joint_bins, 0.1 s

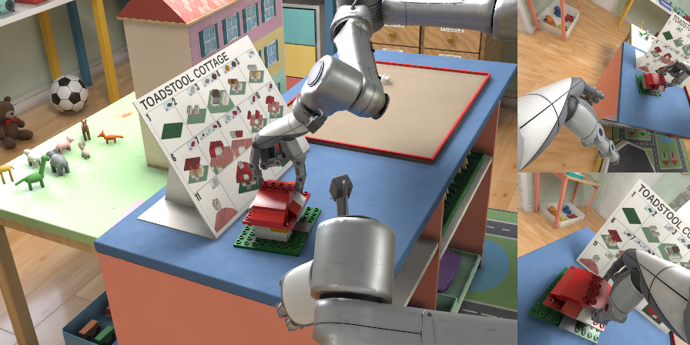R joints 80 50 -84 119 50 -91 115, 649 -131 92, 0 1 -100, 90 -44 0, 41, tips 12 9 134, 16 83 135, 7 48 68, -11 47 60. L joints 51 69 -41 75 -62 81 -157, 603 299 176, -53 -63 -57, -83 25 50, 104, tips 9 10 133, 25 -112 135, 6 -113 135, -11 -113 131. Torso joints 592. Base. Camera 719 974 716, -3 -88 -48, -100 7 -7

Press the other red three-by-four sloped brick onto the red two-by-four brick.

128 128 128 128 128 128 128 101 128 127 127 128 128 128 128 128 128 128 128 128 128 128 128 129 128 128 128 255 128 128 128 128 128 128 128 128 128 128 128 128 128 128 128 128
